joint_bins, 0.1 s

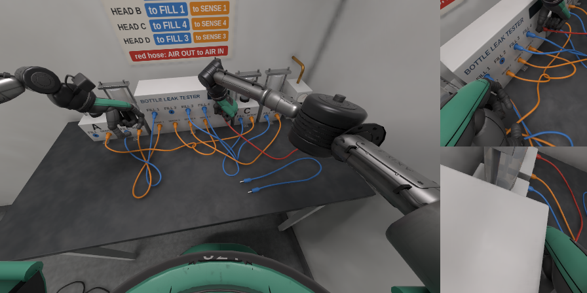R joints 81 -1 -81 46 54 -92 142, 624 -8 923, 23 33 -92, 0 -94 -33, 1, tips 17 35 105, 19 57 107, 7 45 63, -10 43 56, -22 41 51. L joints 99 81 -99 111 101 -56 14, 444 270 1003, -27 -24 -93, -92 34 18, 14, tips 17 -27 106, 17 -67 107, 7 -44 74, -10 -40 66, -21 -39 60. Torso joints 301. Base. Head 0 47. Camera 110 1 1351, 63 0 -78, 0 -100 0

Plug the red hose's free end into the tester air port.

128 127 128 125 128 129 127 0 127 122 131 127 134 131 128 128 128 128 128 128 128 128 128 128 128 128 128 128 128 128 37 128 128 128 128 128 128 128 128 128 128 128 128 128 128 128 128 128 128 128 128 128
